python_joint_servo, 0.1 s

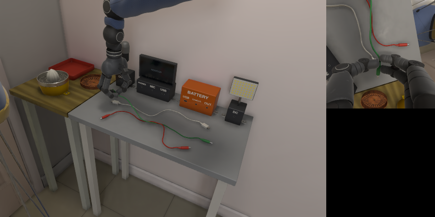R joints 86 9 -112 102 -68 -9 11, 611 111 871, 0 1 -100, -99 15 0, 0, tips 0 -14 158, 15 7 161, -15 10 160. Torso joints 843. Base. Camera 79 -598 1415, 64 52 -57, 67 -74 8
arm.servo_j([1.496, 0.149, -1.963, 1.785, -1.187, -0.158, 0.200])
arm.gripper.move(0.000)
arm.move_thumb(0.000, -0.014, 0.158)
arm.move_index(0.015, 0.007, 0.161)
arm.move_middle(-0.015, 0.010, 0.160)
torso.move(0.843)
base.move(0.000, 0.000, 0.000)

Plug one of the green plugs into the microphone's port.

arm.servo_j([1.476, 0.128, -1.930, 1.745, -1.215, -0.159, 0.381])
arm.gripper.move(0.001)
arm.move_thumb(0.000, -0.012, 0.158)
arm.move_index(0.015, 0.004, 0.159)
arm.move_middle(-0.015, 0.007, 0.159)
